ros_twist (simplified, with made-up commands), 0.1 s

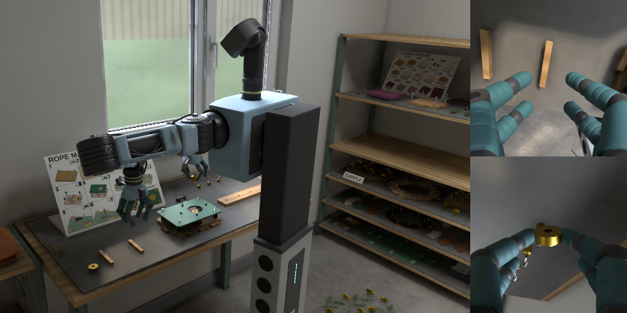R 503 -232 84, 10 -28 -95, 95 32 1, 22, tips 19 -19 131, 19 19 131, -19 42 133, -19 -42 133. L 325 261 125, 0 0 -100, -3 -100 0, 34, tips 18 25 131, 19 -25 131, -19 -26 131, -19 25 131. Base. Camera -686 1075 820, 56 -76 -34, -79 -61 4

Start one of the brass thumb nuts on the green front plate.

right_twist: {linear: {x: 0.018, y: 0.057, z: -0.056}, angular: {x: 0.90, y: 0.07, z: -1.03}}
right_gripper: {position: 0.007}
right_thumb: {thumb_x: 0.000, thumb_y: 0.000, thumb_z: 0.000}
right_index: {index_x: 0.000, index_y: 0.000, index_z: 0.000}
right_middle: {middle_x: 0.000, middle_y: 0.000, middle_z: 0.000}
right_ring: {ring_x: 0.000, ring_y: 0.000, ring_z: 0.000}
left_twist: {linear: {x: 0.000, y: 0.000, z: 0.000}, angular: {x: 0.00, y: 0.00, z: 0.00}}
left_gripper: {position: 0.034}
left_thumb: {thumb_x: 0.000, thumb_y: 0.000, thumb_z: 0.000}
left_index: {index_x: 0.000, index_y: 0.000, index_z: 0.000}
left_middle: {middle_x: 0.000, middle_y: 0.000, middle_z: 0.000}
left_ring: {ring_x: 0.000, ring_y: 0.000, ring_z: 0.000}
cmd_vel: {linear: {x: 0.000, y: 0.000}, angular: {z: 0.00}}
